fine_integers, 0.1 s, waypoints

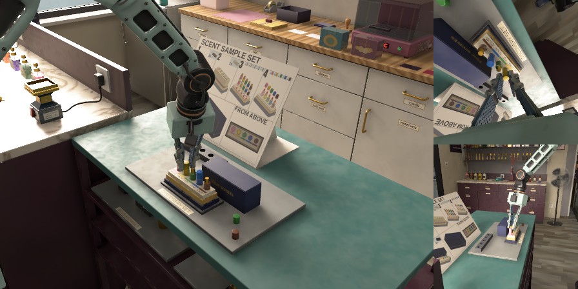R 554 64 97, 11 32 -94, -95 31 0, 17. Camera 90 -673 645, 52 69 -50, 80 -60 1
55430,6397,9702,-16730,23047,2844,1684

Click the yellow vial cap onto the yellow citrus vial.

55349,6454,9616,-16716,23030,2828,2807
